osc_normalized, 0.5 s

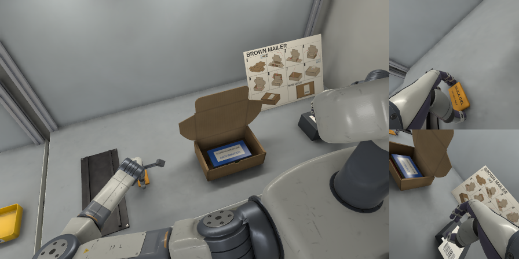R 442 -358 172, 0 0 -100, 90 43 0, 31, tips 15 24 125, 24 70 125, 6 70 125, -10 41 66, -22 39 60. L 528 376 15, -1 1 -100, -100 1 1, 76, tips 15 -2 124, 24 -92 126, 6 -95 125, -10 -40 66, -21 -39 60. Base. Camera -62 303 868, 65 -18 -74, -33 -94 -5

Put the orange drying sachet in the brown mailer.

[0.000, 0.000, 0.000, 0.000, 0.000, 0.000, 0.35, 0.000, 0.000, 0.000, 0.000, 0.000, 0.000, 0.000, 0.000, 0.000, 0.000, 0.000, 0.000, 0.000, 0.000, 0.000, 0.000, 0.000, 0.000, 0.000, 0.000, 0.000, -0.08, 0.006, -0.069, 0.000, -0.005, 0.017, 0.000, 0.000, -0.004, -0.002, 0.000, -0.005, -0.008, -0.001, -0.006, -0.013, 0.000, 0.000, 0.000]
